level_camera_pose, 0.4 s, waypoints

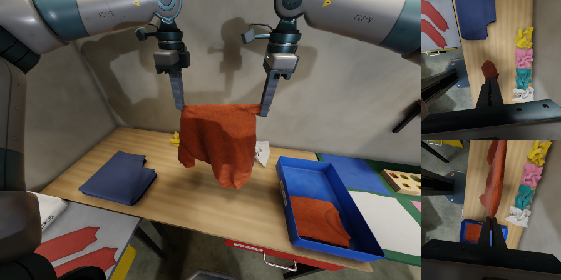R 169 224 400, 0 100 0, 17 1 99, 5. L -104 224 445, 0 100 0, 17 0 99, 3. Base. Camera 675, 0 65 76, 100 0 0
R542556350500600500517501599005 L474556361500600500517500599003 B500500500

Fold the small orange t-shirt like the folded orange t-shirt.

R545565368500600500517500599004 L478565379500600500517500599005
